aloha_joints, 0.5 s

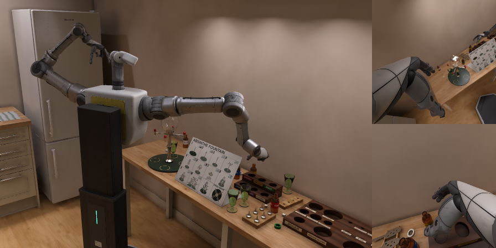R joints 53 98 -103 96 131 20 36, 535 -674 987, 55 44 -71, 62 -78 0, 81, tips 11 2 134, 26 99 136, 7 99 136, -11 44 71. L joints 14 106 51 115 138 -95 27, 343 351 1523, -9 -15 -98, -85 53 0, 99, tips 9 6 133, 26 -109 135, 7 -109 135, -11 -44 72. Torso joints 853. Base. Camera -1351 -1042 1782, 87 39 -30, 42 -91 3
[0.238, 1.845, 0.892, 2.009, 2.403, -1.652, 0.468, 0.96, 0.009, 0.006, 0.133, 0.026, -0.109, 0.135, 0.007, -0.109, 0.135, -0.011, -0.044, 0.072, 0.921, 1.703, -1.793, 1.683, 2.288, 0.344, 0.637, 0.78, 0.011, 0.002, 0.134, 0.026, 0.099, 0.136, 0.007, 0.099, 0.136, -0.011, 0.044, 0.071, 0.853, 0.000, 0.000, 0.000]

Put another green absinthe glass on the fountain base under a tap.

[0.238, 1.850, 0.891, 2.005, 2.405, -1.652, 0.466, 0.96, 0.009, 0.007, 0.133, 0.026, -0.109, 0.135, 0.007, -0.109, 0.135, -0.011, -0.044, 0.072, 0.879, 1.640, -1.872, 1.434, 2.439, 0.384, 0.757, 0.78, 0.011, 0.002, 0.134, 0.026, 0.100, 0.136, 0.007, 0.099, 0.136, -0.011, 0.044, 0.072, 0.852, 0.000, 0.000, 0.000]
